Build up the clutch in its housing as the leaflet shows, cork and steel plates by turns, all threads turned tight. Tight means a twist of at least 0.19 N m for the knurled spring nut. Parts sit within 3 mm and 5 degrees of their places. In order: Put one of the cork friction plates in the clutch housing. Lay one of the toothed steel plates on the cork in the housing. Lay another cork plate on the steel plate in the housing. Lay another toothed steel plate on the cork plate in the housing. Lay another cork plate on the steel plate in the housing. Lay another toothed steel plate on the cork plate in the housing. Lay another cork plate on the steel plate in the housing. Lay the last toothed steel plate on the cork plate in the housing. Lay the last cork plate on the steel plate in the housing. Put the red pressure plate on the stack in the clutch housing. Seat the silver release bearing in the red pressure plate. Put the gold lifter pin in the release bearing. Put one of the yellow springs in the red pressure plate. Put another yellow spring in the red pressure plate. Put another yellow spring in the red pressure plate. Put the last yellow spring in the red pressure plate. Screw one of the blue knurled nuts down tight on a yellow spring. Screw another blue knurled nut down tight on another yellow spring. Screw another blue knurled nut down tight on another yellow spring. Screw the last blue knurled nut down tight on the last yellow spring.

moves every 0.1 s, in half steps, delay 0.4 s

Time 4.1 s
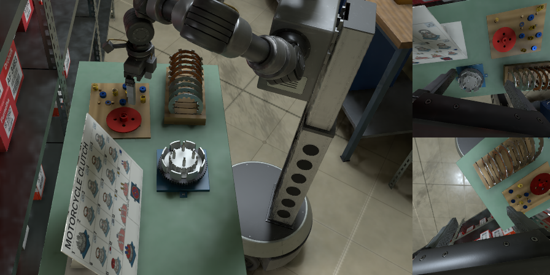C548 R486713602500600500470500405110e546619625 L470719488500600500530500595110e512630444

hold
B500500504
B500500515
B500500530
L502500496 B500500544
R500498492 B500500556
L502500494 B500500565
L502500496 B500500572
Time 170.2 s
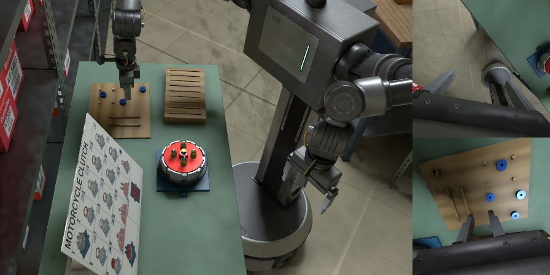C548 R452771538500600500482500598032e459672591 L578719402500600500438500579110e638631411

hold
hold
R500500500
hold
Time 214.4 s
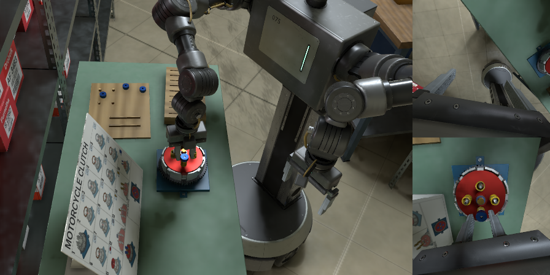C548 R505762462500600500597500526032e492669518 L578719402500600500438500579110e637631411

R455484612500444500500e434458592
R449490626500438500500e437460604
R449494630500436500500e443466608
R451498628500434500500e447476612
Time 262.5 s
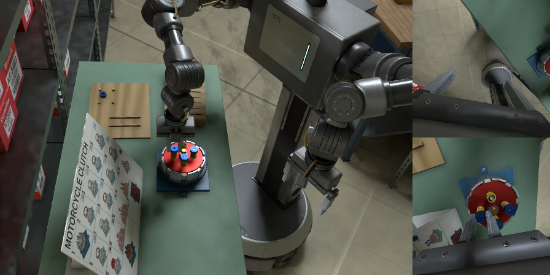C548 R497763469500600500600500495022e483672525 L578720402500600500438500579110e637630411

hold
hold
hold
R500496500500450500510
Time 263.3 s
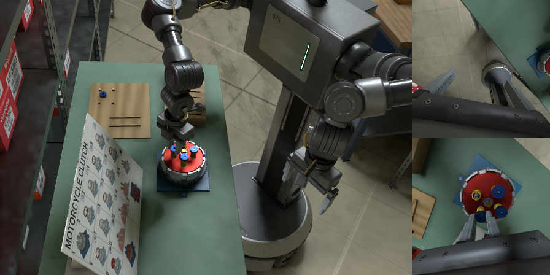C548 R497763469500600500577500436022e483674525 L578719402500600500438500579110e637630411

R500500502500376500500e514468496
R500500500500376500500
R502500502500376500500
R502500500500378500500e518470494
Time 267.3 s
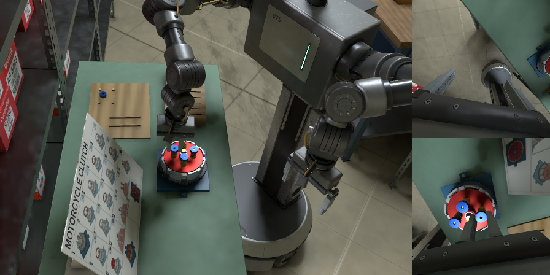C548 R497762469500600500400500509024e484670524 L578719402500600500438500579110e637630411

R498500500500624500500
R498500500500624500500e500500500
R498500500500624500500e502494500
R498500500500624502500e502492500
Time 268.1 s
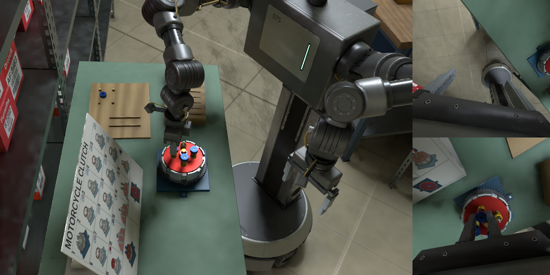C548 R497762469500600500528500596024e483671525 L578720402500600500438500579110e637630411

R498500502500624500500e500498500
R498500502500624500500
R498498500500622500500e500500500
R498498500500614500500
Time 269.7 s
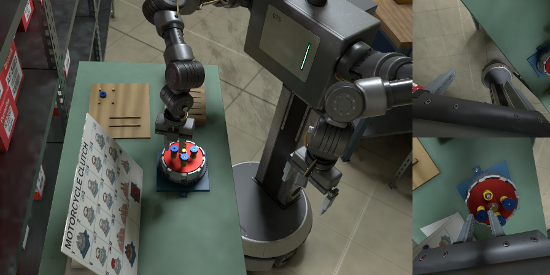C548 R497762469500600500600500496031e484670524 L578720402500600500438500579110e637630411

R500500500500376500500
R500498500500376500500e510482498
R500500500500376500500e498500502
R500500502500376500500
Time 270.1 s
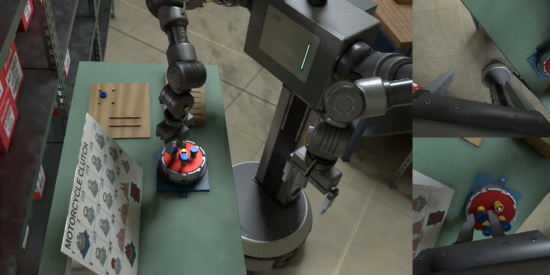C548 R497763469500600500557500582031e488662523 L578719402500600500438500579110e637630411

R498500502500376500500e502496500
R500498500500376500500e498500502
R500500500500376500500e498502502
R500500500500376500500e500500500
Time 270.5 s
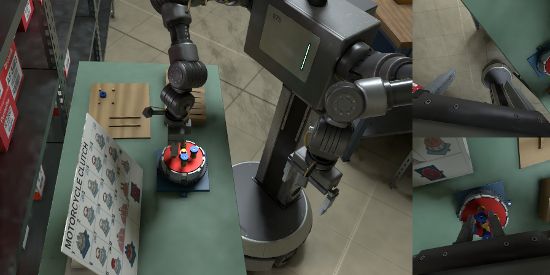C548 R497762469500600500484500599031e490660522 L578719402500600500438500579110e637630411

R500500500500378500500e498500502
R500500500500376500500e498500502
R500500502500376500500e500500500
R500500500500376500500e500500500
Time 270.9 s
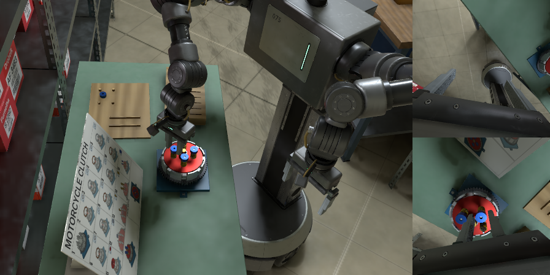C548 R497762469500600500408500540031e490659522 L578720402500600500438500579110e637630411

R500498500500376500500e498500502
R500500500500376500500e500500500
R500500502500374500500e500502498
R500500500502376500500
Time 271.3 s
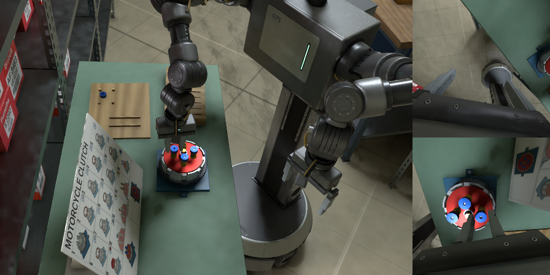C548 R497762469500600500406500465031e490659522 L578720402500600500438500579110e637630411

R500500500500376500500
R500498500500386500500
R500498502500426500500
R500498500500470500500
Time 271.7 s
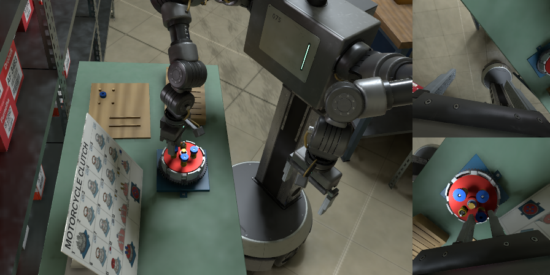C548 R497763469500600500479500402031e491658522 L578719402500600500438500579110e637630411

hold
hold
hold
R500500500500550500480
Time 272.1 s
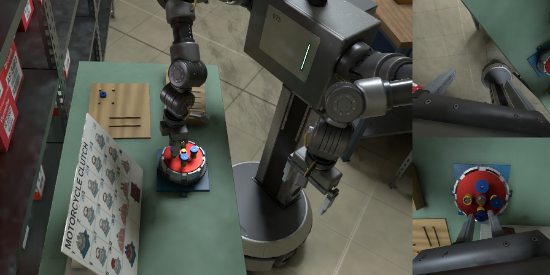C548 R497762469500600500533500406031e493655521 L578720402500600500438500579110e637630411

R500500502500598500500
R500502502500622500500
R498500500500622500500
R498500500500622500500
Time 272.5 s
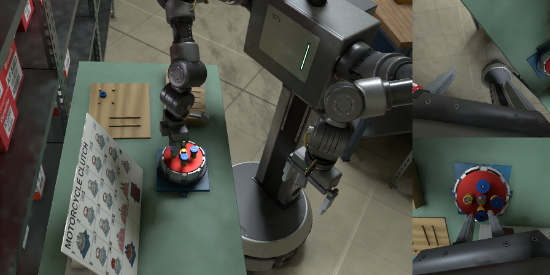C548 R497762469500600500531500405031e493655521 L578720402500600500438500579110e637630411

R498500500500624500500
R498500500500624500500
R498500500500624500500
R498500500500624500500
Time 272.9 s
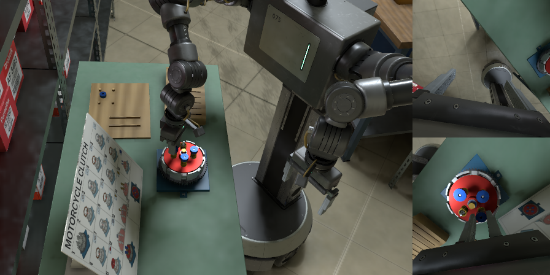C548 R497762469500600500449500414023e489660523 L578719402500600500438500579110e637630411

R498500500500622500500
R498500500500622500500e490524504
R498500500500624500500e496504504
R498500500500624500500e500500500
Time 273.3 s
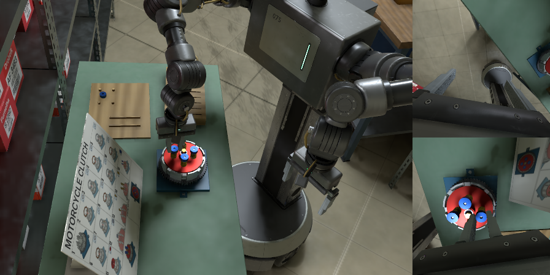C548 R497762469500600500401500485023e485667524 L578719402500600500438500579110e637630411

R498500500500622500500e500500500
R498500500500622500500e500498500
R498500500500624502500e500500500
R498500500500624502500e502500498
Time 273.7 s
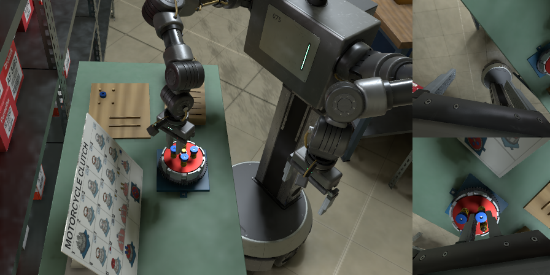C548 R497762469500600500434500575023e484671525 L578720402500600500438500579110e637630411

R498500500500624500500e502500498
R498500500500622500500e502498498
R498500500500622500500e502496498
R498500500500622500500e502498498
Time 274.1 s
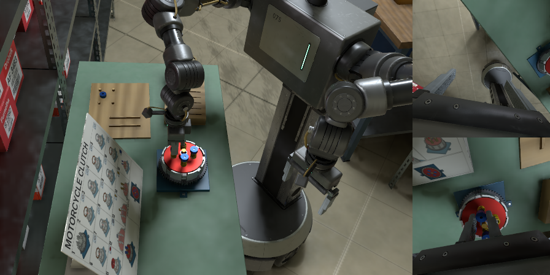C548 R497762469500600500505500600023e483671525 L578719402500600500438500579110e637630411

R498500500502624500500e504494498
R498500500502624500500e502500498
R498500500500624500500e500500500
R498500500500622500500
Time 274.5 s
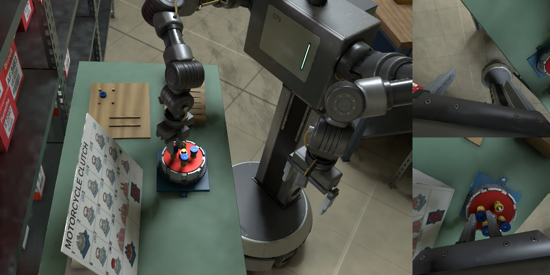C548 R497763469500600500580500560023e483671525 L578719402500600500438500579110e637630411

R498500500500616500500e494518502
R498500500500574500500
R498500500500530500500
hold
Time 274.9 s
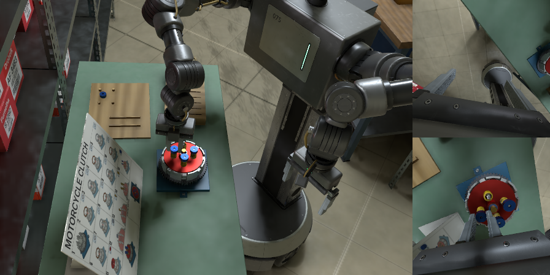C548 R497763469500600500594500466023e483672525 L578720402500600500438500579110e637630411

hold
hold
R498500500500450500510
R498500500500400500508
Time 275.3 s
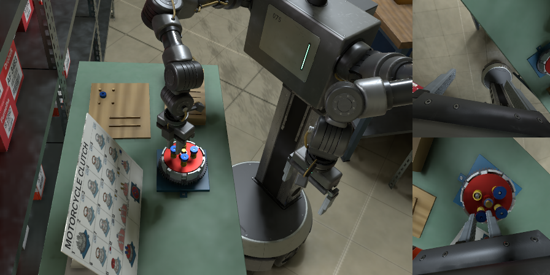C548 R497763469500600500577500437023e483674525 L578719402500600500438500579110e637630411

R498500500498376500500e510466498
R500500500498374500500
R500498502500374500500
R502498502500374500500
R502500500500376500500e518466494
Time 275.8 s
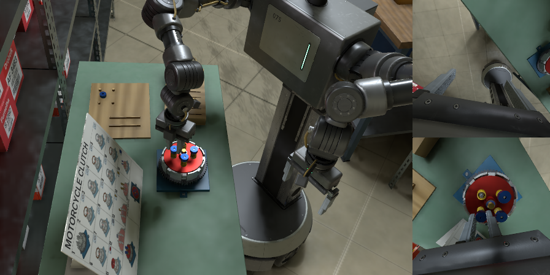C548 R497763469500600501593500464027e483672525 L578719402500600500438500579110e637630411

R502500500500376500500
R500500500500376500500
R500498500498376500500
R500500500500376500500e510486496
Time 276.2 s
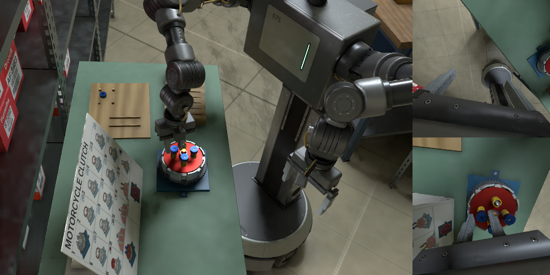C548 R497762469500600500586500551031e486666524 L578719402500600500438500579110e637630411

R500500502500378500500e502496500
R500500500500378500500e498504500
R498500500500376500500
R500500500500376500500e500500500
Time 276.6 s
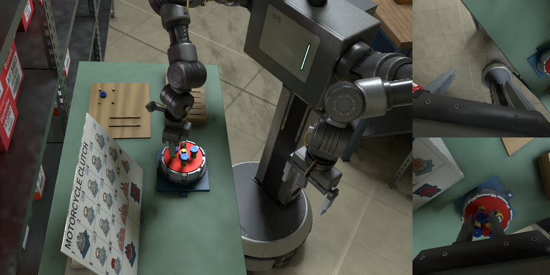C548 R497763469500600500515500599031e489660523 L578720402500600500438500579110e637630411

R500498502500376500500e496504502
R500500500500378500500e498502502
R500500500500378500500e500500500
R500500500500376500500e498500502
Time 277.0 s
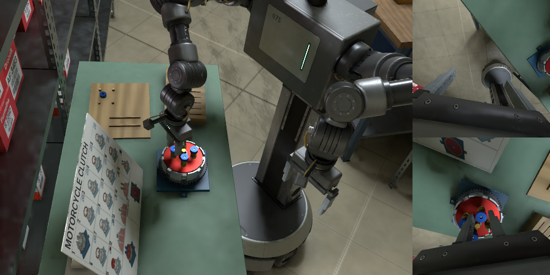C548 R497763469500600500433500574031e490659522 L578719402500600500438500579110e637630411

R500500500500376498500e498500502
R500500500500376498500e500500500
R500500500500376500500e502496500
R500500502500378500500e502496500
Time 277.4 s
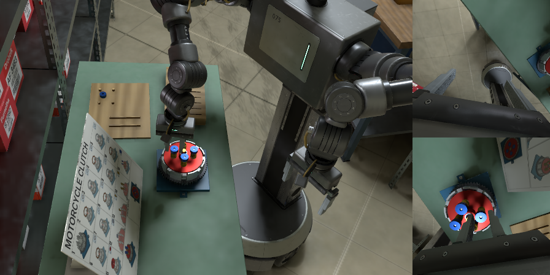C548 R497763469500600500401500484031e490659522 L578719402500600500438500579110e637630411

R500500502500378500500e500500500
R500498500500376500500
R500498500500384500500
R500498500500426500500
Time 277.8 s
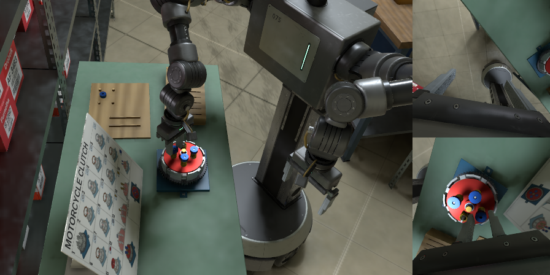C548 R497763469500600500449500414031e490659522 L578719402500600500438500579110e637630411

R502500500500470500500
R500500500
hold
hold
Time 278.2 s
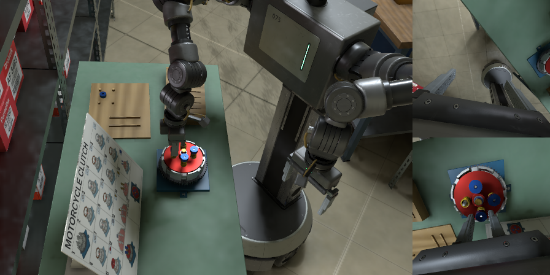C548 R497762469500600500522500402031e492657522 L578719402500600500438500579110e637630411

R500500500500548500480
R500500500500598500500
R500500500500622500500
R500500500500622500500
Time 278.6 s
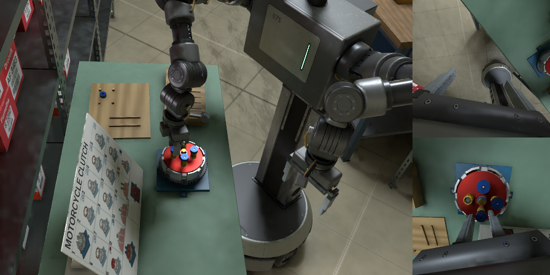C548 R497763469500600500535500406031e493656521 L578720402500600500438500579110e637630411

R500500500500624500500
R500500500500624500500
R498500500498624500500
R498500500498624500500
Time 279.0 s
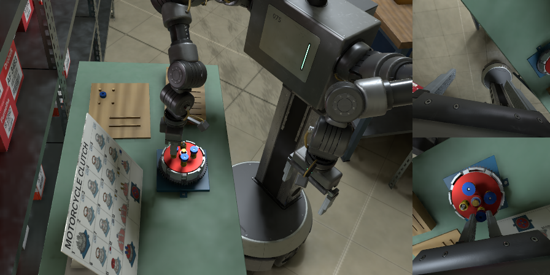C548 R497762469500600500481500402023e490660522 L578719402500600500438500579110e637630411

R498500500500622500500
R498500500500622500500
R498500500500624500500e496510502
R498500500500624500500
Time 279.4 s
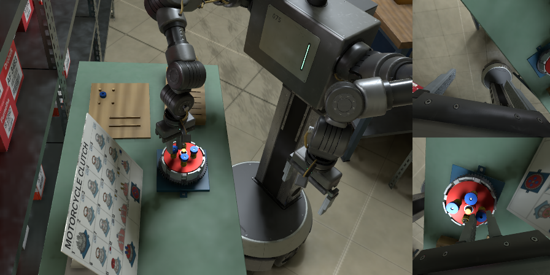C548 R497763469500600500412500453023e485666524 L578719402500600500438500579110e637630411

R498500500500622500500e502498498
R498500500500622500500e504496496
R498500500500624500500e504496496
R498500500502622500500e502494500
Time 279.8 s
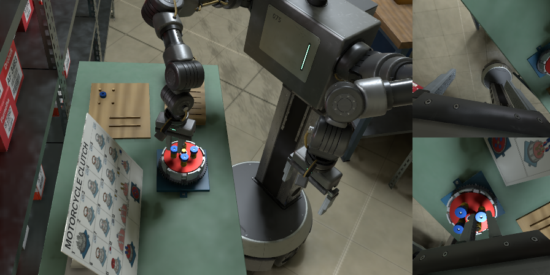C548 R497763469500600500408500538022e483672525 L578720402500600500438500579110e637630411

R498500500502622500500e502498498
R498498500502624502500e502494500
R498498500500624502500e500500500
R498498500500624500500e502498498
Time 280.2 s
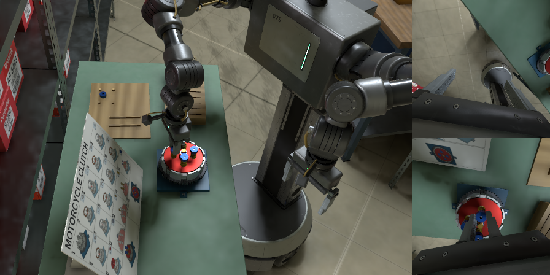C548 R497763469500600500470500596022e483672525 L578719402500600500438500579110e637630411

R498498500500622500500e502498498
R498498500500622500500e502498498
R498498500500624500500e502494500
R498498500500624500500
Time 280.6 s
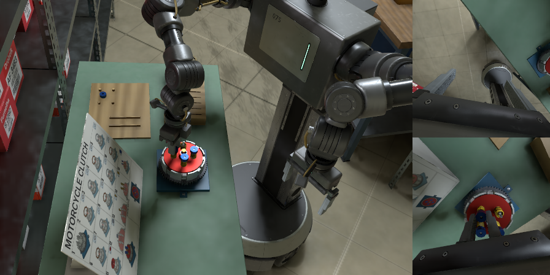C548 R497763469500600500555500583022e483672525 L578720402500600500438500579110e637630411

R498498500500622500500e496516500
R498498500500614500500e500500500
R498498500500576500500
R498498500500530500500
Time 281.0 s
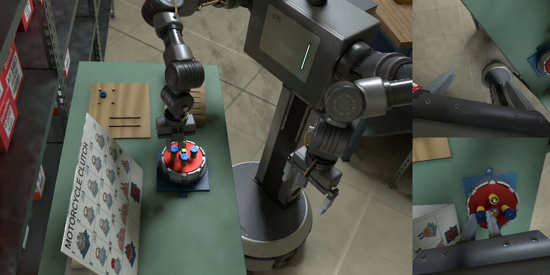C548 R497763469500600500599500511022e483671525 L578719402500600500438500579110e637630411

hold
hold
R498498500500450500510
R498498500500402500509e510468498
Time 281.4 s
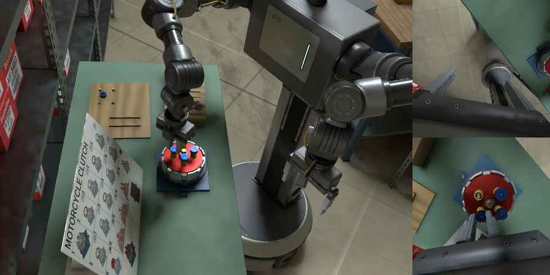C548 R497763469500600500580500440022e483673525 L578719402500600500438500579110e637630411

R498498500500376502500
R498498500500374502500
R500500500500374500500
R500500500500376498500e516470494
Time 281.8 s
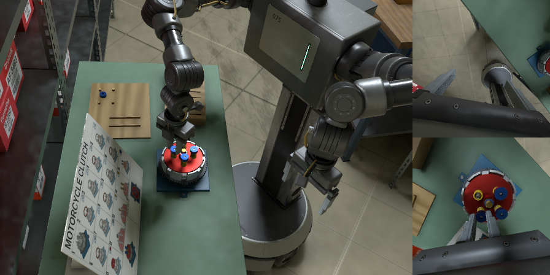C548 R497763469501600500585500447022e483672525 L578719402500600500438500579110e637630411

R500500500500378500500
R502500502500378500500
R502500502500376500500
R500500500500376500500e510484498
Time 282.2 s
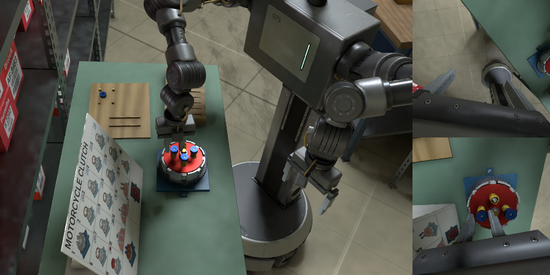C548 R497763469500600500595500533031e486666524 L578720402500600500438500579110e637630411

R498500500500376500500e502496500
R500500502500376500500e496504502
R500498502500378500500
R500500500500376498500e500498502
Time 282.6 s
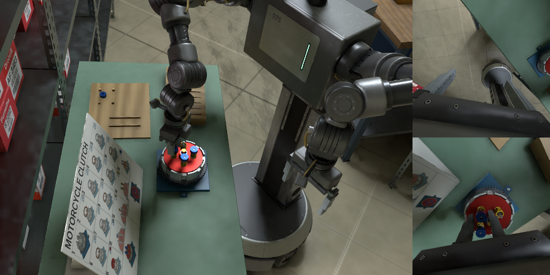C548 R497763469500600500535500594031e490660522 L578720402500600500438500579110e637630411

R500498500500376500500e496504502
R500500500500376500500e496504502
R500500500500376500500e500498500
R500500500500376500500e498500502
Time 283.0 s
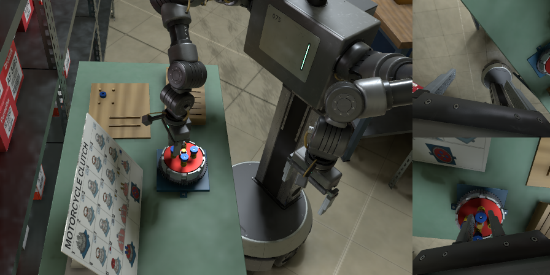C548 R497763469500600500441500581031e490659522 L578719402500600500438500579110e637630411

R500500500500376500500e498500502
R500500500500376498500e500498502
R500500500500378498500e500498502
R500500500500378500500e502498500
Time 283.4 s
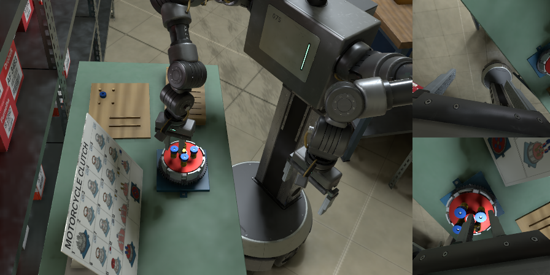C548 R497763469500600500401500516031e490659522 L578719402500600500438500579110e637630411

R500500502500378500500e502496500
R500500502500376500500e500500500
R500498500500376500500
R500500500500384500500
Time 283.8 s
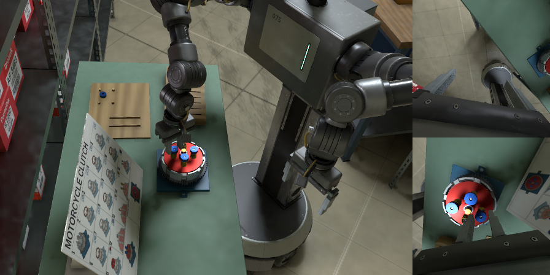C548 R497763469500600500425500433031e490659522 L578720402500600500438500579110e637630411

R500498500500426500500
R502500500500470500500
hold
hold
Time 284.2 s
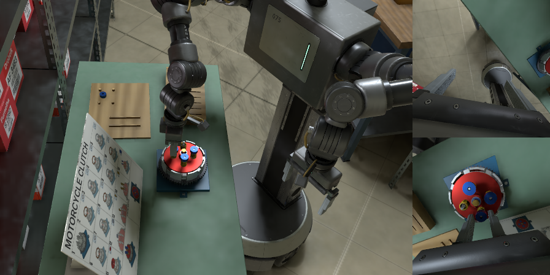C548 R497763469500600500514500401031e492657522 L578720402500600500438500579110e637630411

hold
R500500502500548500480
R500498502500598500500
R498500500500620500500
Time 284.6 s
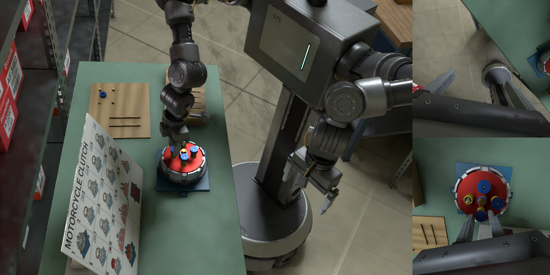C548 R497763469500600500537500407031e493656521 L578719402500600500438500579110e637630411

R498500500500622500500
R498500500500622500500
R498500500500622500500
R498500500500624500500
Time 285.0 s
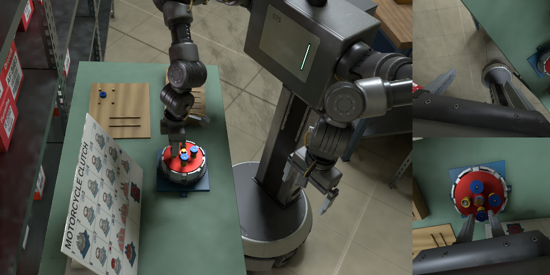C548 R497762469500600500504500400026e491658522 L578719402500600500438500579110e637630411

R498500500500624500500
R498500500500622500500
R498500500500622500500
R498500500500624500500e496508502
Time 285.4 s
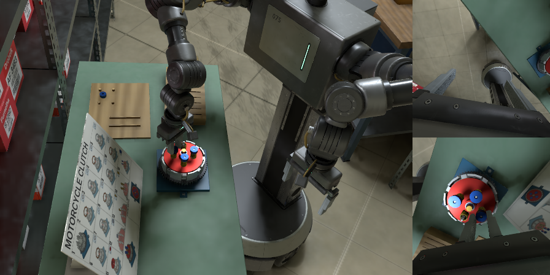C548 R497762469500600500419500441024e485666524 L578719402500600500438500579110e637630411

R498500500500624500500
R498500500500624500500e500500500
R498500500500622500500e502492500
R498500500500622500500
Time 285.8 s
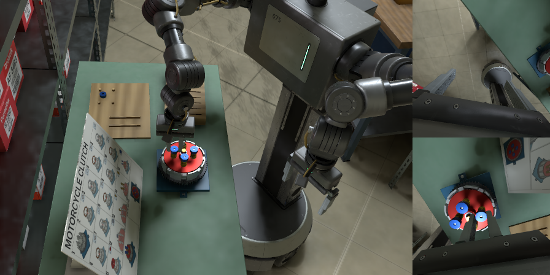C548 R497762469500600500403500524024e483671525 L578719402500600500438500579110e637630411

R498500500500622500500e502498498
R498500500500622500500
R498500500500622500500e502498498
R498500500502624500500e502498498
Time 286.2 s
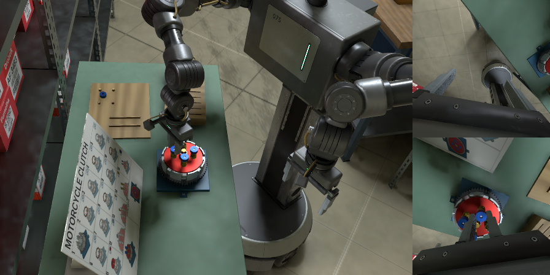C548 R497762469501600500447500585024e483671525 L578719402500600500438500579110e637630411

R498500502502624500500e504496496
R498500502502622500500e502494500
R498500502502622500500e502500498
R498500500500622500500e502498498
